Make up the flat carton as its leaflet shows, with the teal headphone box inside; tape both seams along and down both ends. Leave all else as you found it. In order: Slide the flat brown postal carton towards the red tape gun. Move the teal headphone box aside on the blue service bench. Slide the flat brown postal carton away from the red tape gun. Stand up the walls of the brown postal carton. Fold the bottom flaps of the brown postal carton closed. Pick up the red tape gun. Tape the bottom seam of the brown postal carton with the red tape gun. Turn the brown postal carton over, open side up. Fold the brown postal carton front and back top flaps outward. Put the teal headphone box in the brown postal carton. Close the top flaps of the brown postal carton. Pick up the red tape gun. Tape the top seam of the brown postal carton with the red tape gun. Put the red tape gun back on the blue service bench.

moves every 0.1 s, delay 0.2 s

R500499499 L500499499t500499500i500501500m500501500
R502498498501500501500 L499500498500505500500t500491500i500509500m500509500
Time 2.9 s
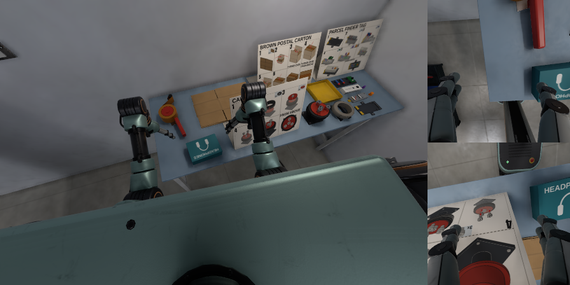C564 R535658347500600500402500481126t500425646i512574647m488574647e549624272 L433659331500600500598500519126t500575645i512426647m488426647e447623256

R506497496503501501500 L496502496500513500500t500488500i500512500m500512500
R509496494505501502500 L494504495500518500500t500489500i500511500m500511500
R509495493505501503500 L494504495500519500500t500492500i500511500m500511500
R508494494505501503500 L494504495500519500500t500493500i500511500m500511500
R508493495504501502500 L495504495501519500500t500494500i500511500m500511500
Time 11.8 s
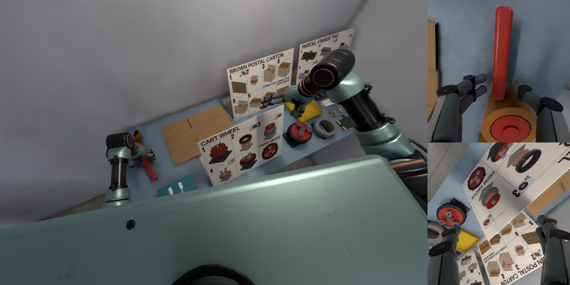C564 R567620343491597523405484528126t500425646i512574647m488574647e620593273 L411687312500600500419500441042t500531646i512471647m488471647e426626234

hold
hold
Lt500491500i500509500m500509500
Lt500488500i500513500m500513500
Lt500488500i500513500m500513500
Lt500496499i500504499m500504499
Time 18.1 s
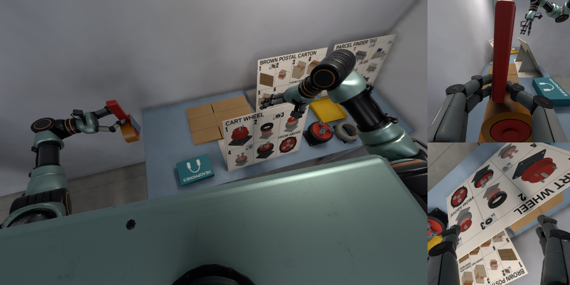C564 R567619342491597523405485528126t500425646i512574647m488574647e624591273 L404630342591519538536515408016t500517645i512484646m488484646e393606258

B450522554
B459519544
Li500513495m500515494 B470515532
B482509520
B494504510
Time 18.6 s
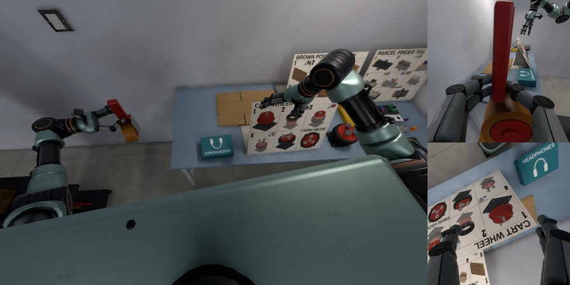C564 R567619344491597524405485528126t500425646i512574647m488574647e622593275 L404630344591519538536515408016t500517645i512484646m488484646e393606258

B505505512
B513510526
B519518543
B524525557
B528529566
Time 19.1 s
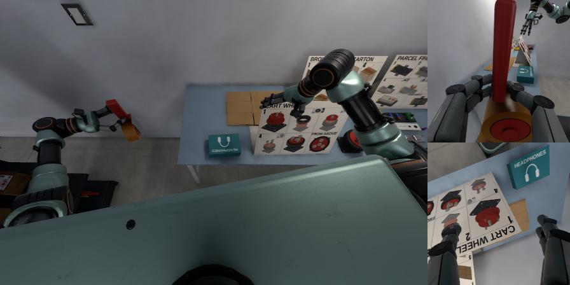C564 R566620343490597523405484528126t500425646i512574647m488574647e619593270 L403629343590520538536515408016t500517645i512484646m488484646e390605254

B529530569
B529530569
B526527563
B523523555
B516516539
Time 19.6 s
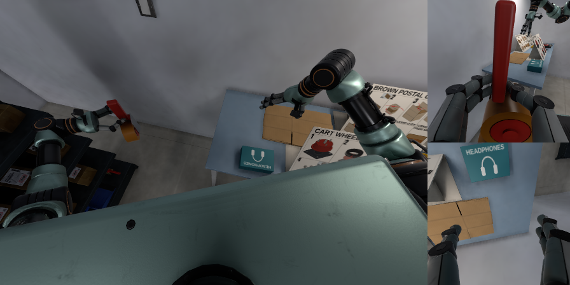C564 R568619343491597523405485528126t500425646i512574647m488574647e624593267 L404630343591519538536515408016t500517645i512484646m488484646e395605254

B510510524
hold
hold
hold
hold
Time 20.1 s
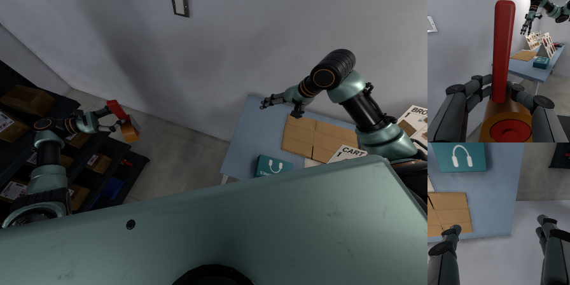C564 R568619342492597523405485528126t500425646i512574647m488574647e622592272 L404630342591519538536515408016t500517645i512484646m488484646e392605252

hold
hold
hold
hold
hold
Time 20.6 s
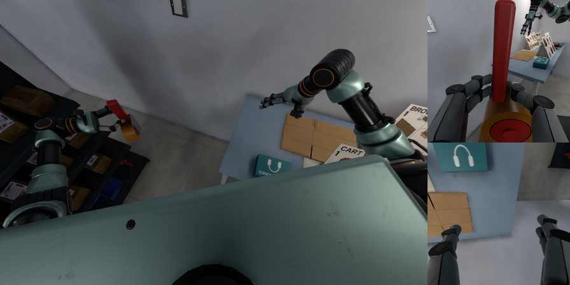C564 R567619343491597523405485528126t500425646i512574647m488574647e620593272 L404630343591519538536515408016t500517645i512484646m488484646e391605253

hold
R515513505502507499500
R529526511504514497500
R537533513506517496500
R537532511506516496500
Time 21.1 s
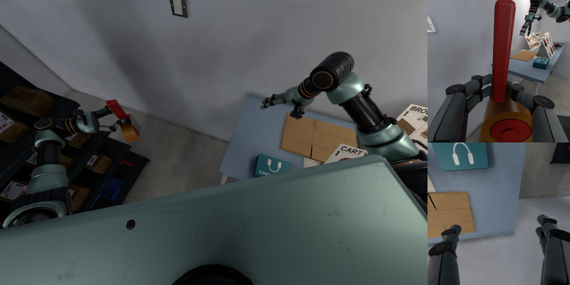C564 R571623345494596526407485534126t500425646i512574647m488574647e621591271 L404630343590519538536515408016t500517645i512484646m488484646e391605253

R538534510506515495500
R537533509507515494500
R537533508507516494500
R537532506507516494500
R539533503506516493500
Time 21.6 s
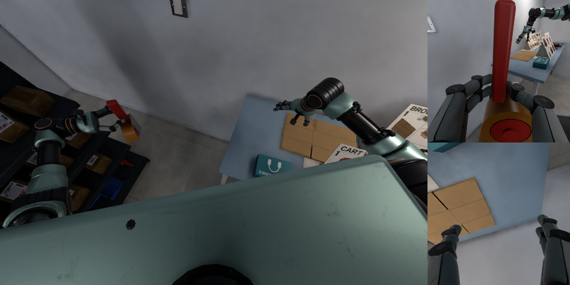C564 R591641351511593535419488558126t500425646i512574647m488574647e625589263 L403630343590519538536515408016t500517645i512484646m488484646e391605253

R539531499506515493500
R540531496506514493500
R540530494505514493500
R540530493504514493500
R540531493503513493500
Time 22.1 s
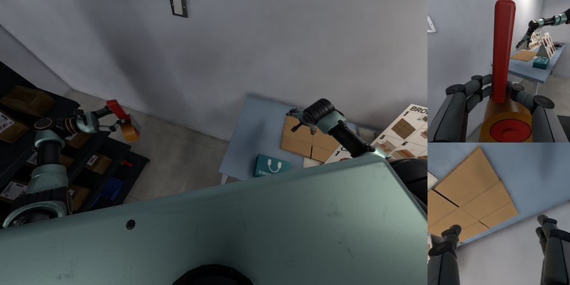C564 R612658352532587538437490577126t500425646i512574647m488574647e621596256 L404630343590519538536515408016t500517645i512484646m488484646e391605253

R539532493502511493500
R538533492502511494500
R536533491501510494500
R534531491500509494500
R521520494
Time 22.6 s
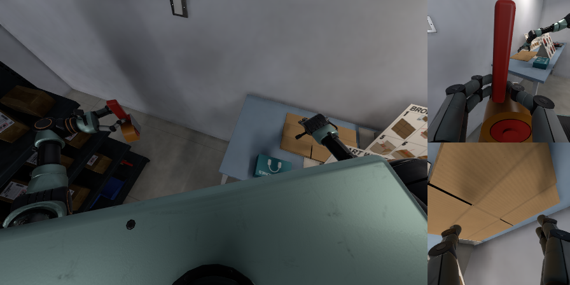C564 R633676349550580533454493589126t500425646i512574647m488574647e614604254 L404630343590519538536515408016t500517645i512484646m488484646e391605253

R508507497501502498500
hold
R500498498500500500500
hold
hold
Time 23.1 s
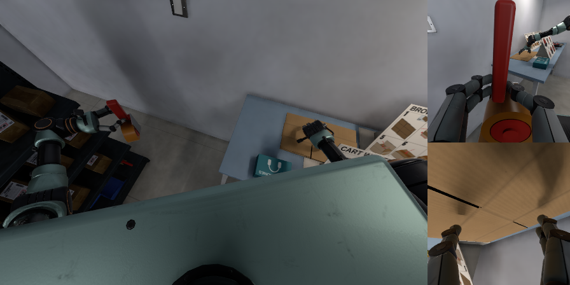C564 R641683347556578529460495591126t500425646i512574647m488574647e610608255 L404630343590519538536515408016t500517645i512484646m488484646e391605253

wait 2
R500499500
hold
R501499500
R501499499
hold
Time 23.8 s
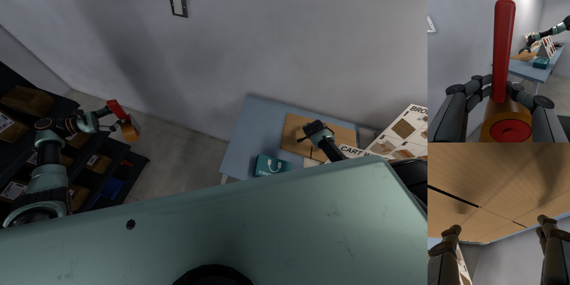C564 R641683347556578529459495591126t500425646i512574647m488574647e610608255 L404630343590519538536515408016t500517645i512484646m488484646e391605253

hold
R500509499
R500518500
R500520500
R500516500
R500510499
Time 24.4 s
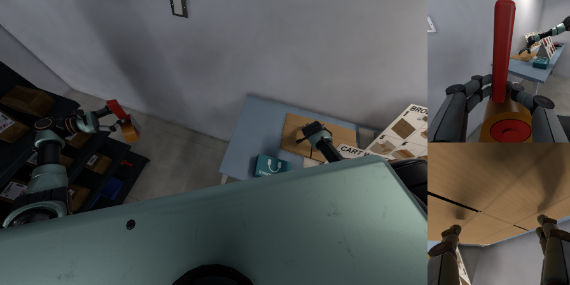C564 R641686347556578529459495591126t500425646i512574647m488574647e607610257 L404630343590519538536515408016t500517645i512484646m488484646e391605253

R499510498
R496509503t500503501
R491509509
R481509513t500505502
R472508514t500508504
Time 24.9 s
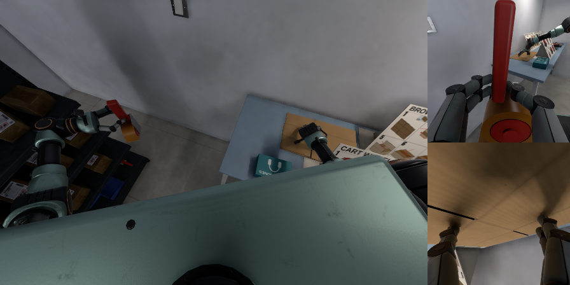C564 R641690349557577529459496591126t500422644i512573647m488574647e604613260 L404630343591519538536515408016t500517645i512484646m488484646e392606254

R462508514t500510505
R457508515t500512505
R455507515t500514506
R455506515t500513505
R456506515t500513505
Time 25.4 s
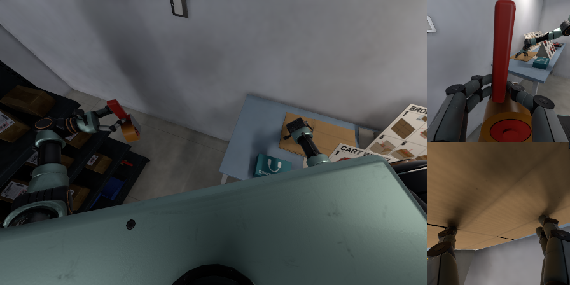C564 R627690357557577529459496591126t500419643i512576646m488574647e593618265 L404630343591519538536515408016t500517645i512484646m488484646e392605254

R456506515t500513505i500496502
R455506515t500513505i500495502
R456506514t500513505
R455507515i500494502
R456507514t500512504
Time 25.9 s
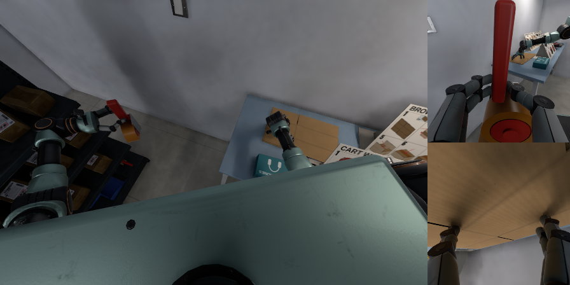C564 R604690365557577528459497591126t500424645i512577646m488574647e576623273 L404630343591519538536515408016t500517645i512484646m488484646e392605254

R456507515i500494502
R457507514i500495502
R456507514
R457507514t500509503
R461507512t500508503
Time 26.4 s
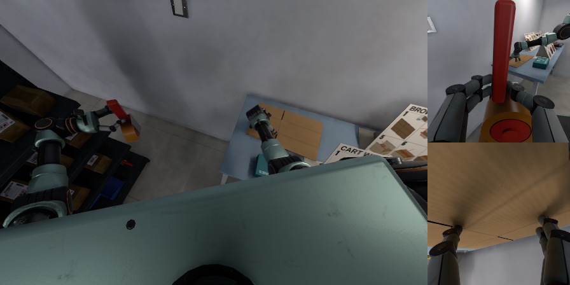C564 R582690374557577528459497591126t500427646i512574646m488574647e559621283 L404630343591519538536515408016t500517645i512484646m488484646e392605254

R468507510
R476507506t500507502
R484507503
R492505500t500507502
R497500498t500507502
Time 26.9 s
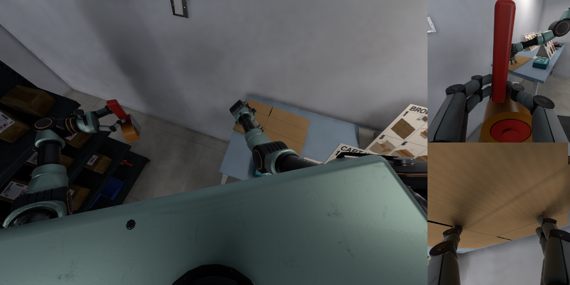C564 R564690381557577528459497591126t500427646i512573647m488574647e547615293 L404630343591519538536515408016t500517645i512484646m488484646e392605254

R500486498t500506502i500498501
R501472499
R502476498t500499500i500502499
R501490497t500494498i500503499
Rt500493498
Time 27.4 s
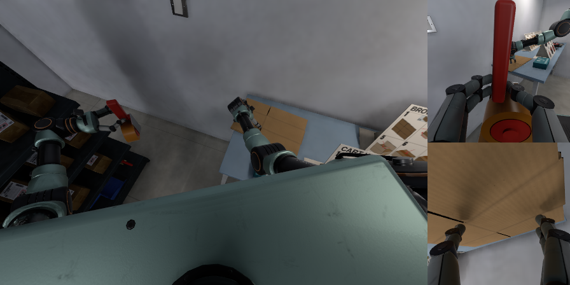C564 R562684381556578529459496591123t500432648i512571648m488574647e546617289 L404630343591519538536515408016t500517645i512484646m488484646e391605252

hold
hold
hold
R502499499
R503499499
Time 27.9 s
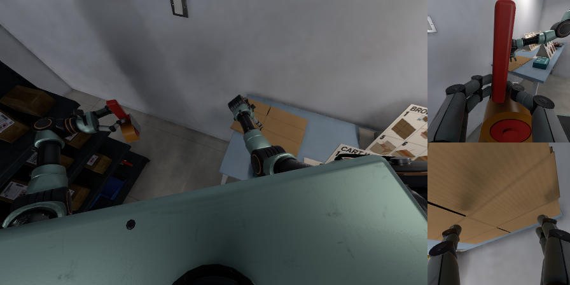C564 R561682381556578529459495591126t500425646i512574647m488574647e546617288 L404630343591519538536515408016t500517645i512484646m488484646e391605253

hold
hold
hold
R503492481500503503500
R505484463499507505500
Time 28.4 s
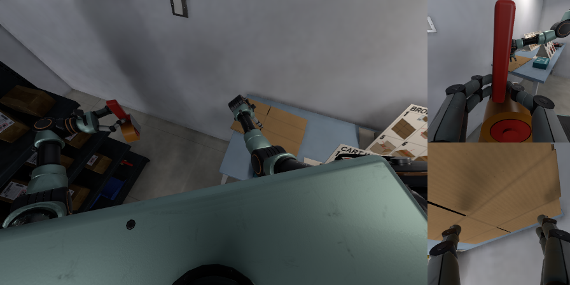C564 R562682381556578529459495591126t500425646i512574647m488574647e546617288 L404630343591519538536515408016t500517645i512484646m488484646e391605253

R508481451498509506500
R510481449498509507500
R512485447498511508500
R515488447498513509500
R516491448497514509500
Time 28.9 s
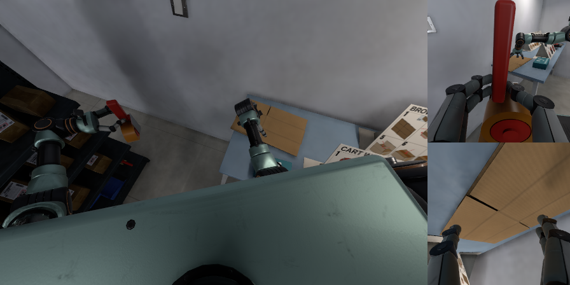C564 R565674361551584521472493596126t500425646i512574647m488574647e550624272 L404630343591519538536515408016t500517645i512484646m488484646e391605253

R517493446497515509500
R515495445497516509500
R513497445498516509500
R511498444498516509500
R509499444497516509500
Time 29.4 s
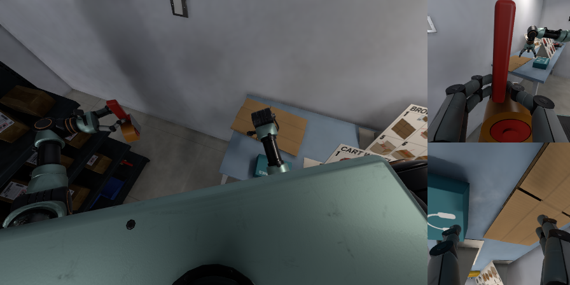C564 R571671333540592506499494600126t500425646i512574647m488574647e563628253 L404630343591519538536515408016t500517645i512484646m488484646e391605253

R508501445497517509500
R507503445498517509500
R504503460499512507500
R502501481499506503500
hold
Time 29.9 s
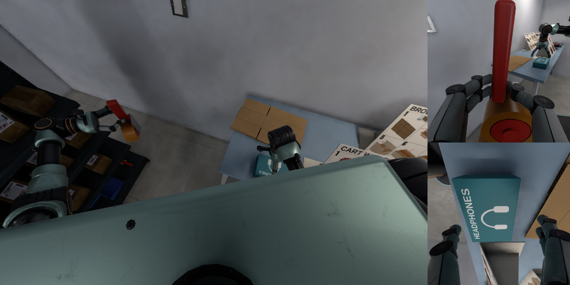C564 R574671305525597495527498596126t500425646i512574647m488574647e584622234 L404630343591519538536515408016t500517645i512484646m488484646e391605253

hold
hold
hold
hold
R502500497
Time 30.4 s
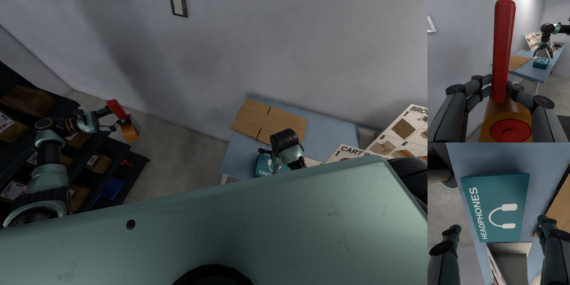C564 R574671302524597493530500595126t500425646i512574647m488574647e588620231 L404630343591519538536515408016t500517645i512484646m488484646e392605253

hold
hold
R501510499
R501522498500499500500
R501529497
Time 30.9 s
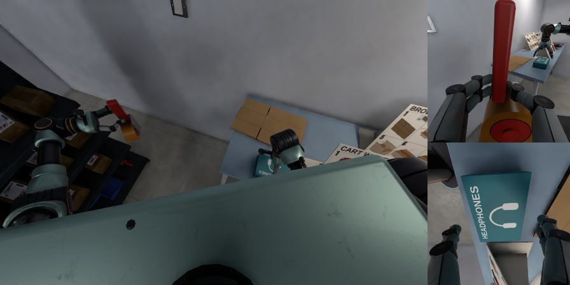C564 R575672302524597493530499595126t500425646i512574647m488574647e588620231 L404630343590519538536515408016t500517645i512484646m488484646e391605253

R501528498
R501526498
R501520498
R500512497i500496501m500498501
Rm500497501
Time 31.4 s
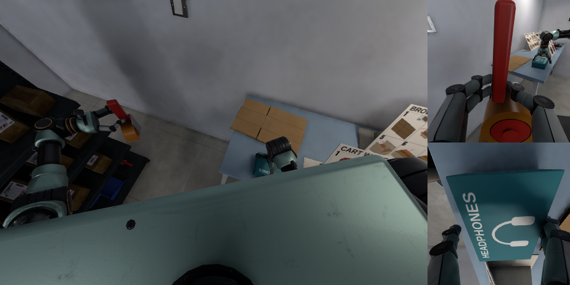C564 R575686302524597494529499596126t500425646i512578645m488576646e583621229 L404630343591519538536515408016t500517645i512484646m488484646e391605253

R500502496499500501500i500492503
R501502496i500492504m500495502
Ri500491504
R500500496i500490505m500495503
R500490496m500494503
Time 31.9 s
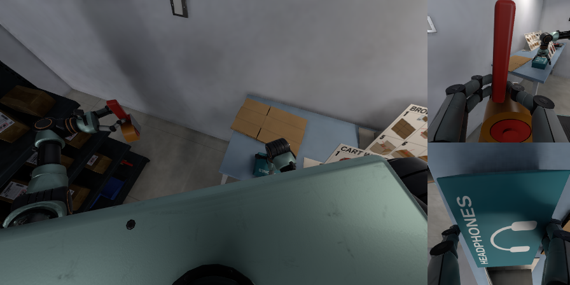C564 R575687302524597495529498596126t500425646i512578644m488576645e582621229 L404630343591519538536515408016t500517645i512484646m488484646e391605253

R501478496i500489505
R502465496
R501461498i500498501m500500499
R501473499i500501499m500502499
R501489499i500505498m500503499
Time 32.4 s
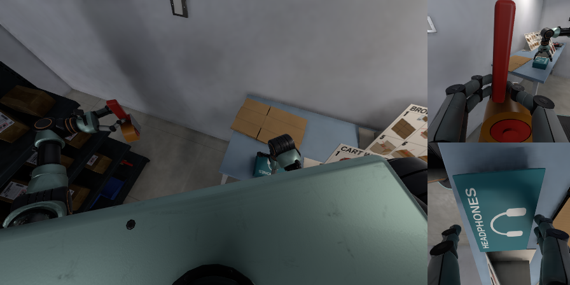C564 R575677302523597494529499596126t500425646i512569649m488571648e585620229 L404630343591519538536515408016t500517645i512484646m488484646e391605253

Ri500505498
hold
Ri500502499
R501500499
R501500500
hold
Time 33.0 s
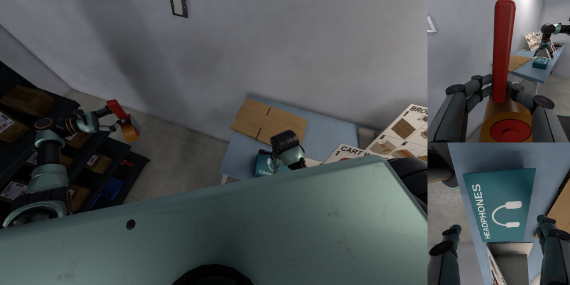C564 R575672302523597493529500596126t500425646i512574647m488574647e588619231 L404630343591519538536515408016t500517645i512484646m488484646e391605253

R500500500
hold
hold
hold
R500509502500499500500
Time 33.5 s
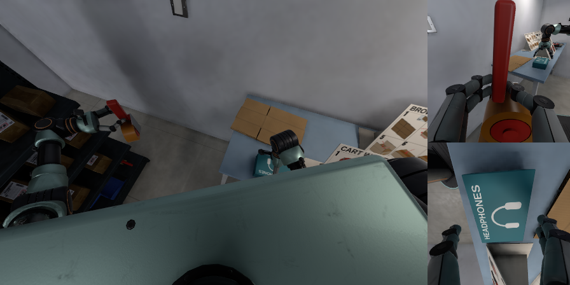C564 R575672302523597493529500596126t500425646i512574647m488574647e588620231 L404630343591519538536515408016t500517645i512484646m488484646e391605253

R498519505
R498526504500499500500
R499528501
R501525499
R501520499
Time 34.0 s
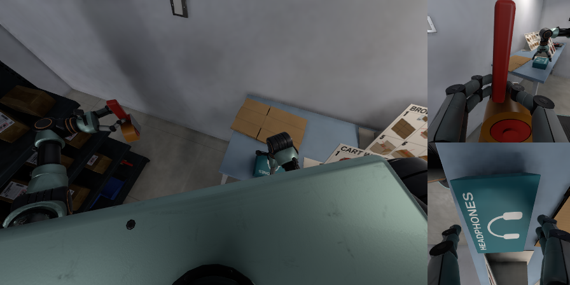C564 R574681304524597493528500596126t500425646i512574647m488574647e583621231 L404630343590519538536515408016t500517645i512484646m488484646e391605253

R501510499
R501503499
R501500499
Rt500501500
Ri500496500m500496500
Ri500488500m500488500
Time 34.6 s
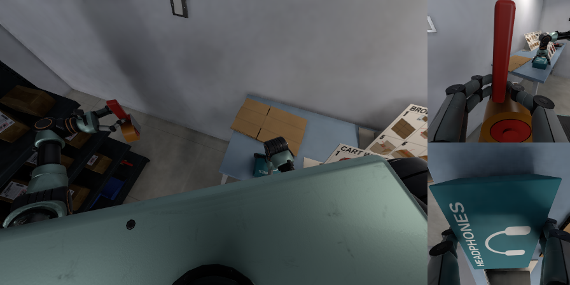C564 R574688304524597493528500596126t500424645i512574647m488574647e580622231 L404630343591519538536515408016t500517645i512484646m488484646e391605253

hold
Rt500502501i500499500m500500499
Rt500514504i500499502m500499502
Rt500526506i500489504m500488504
Rt500532506i500477505m500479505
Ri500475504m500478504
Rt500526502i500473502m500476502
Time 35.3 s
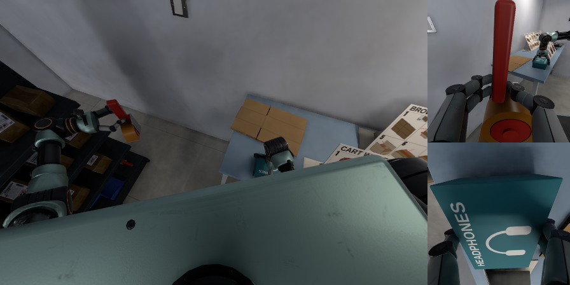C564 R574688304524597493528500596116t500432648i512567648m488565648e580622231 L404630343591519538536515408016t500517645i512484646m488484646e391605254

Ri500475502
hold
hold
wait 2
R501499499
R501493499
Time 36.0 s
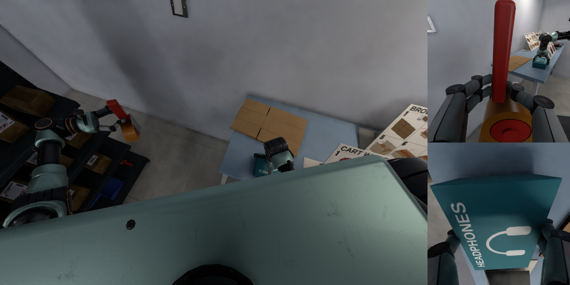C564 R574688304524597494528499596108t500437647i512562648m488562648e580622231 L404630343591519538536515408016t500517645i512484646m488484646e391605254

R501484499
R501473499
R502467502500499500500
R510469515500492501500
R519475530500485501500
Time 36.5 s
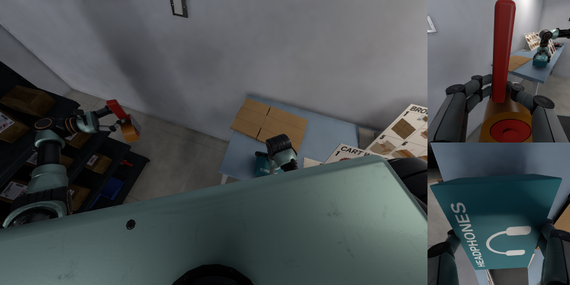C564 R574680304523597494528500596108t500437647i512562648m488562648e582622231 L404630343591519538536515408016t500517645i512484646m488484646e391605253

R525480538500482501500
R527481539500482501500
R527483538500482500500
R529485538500481500500
R530489536501481501500
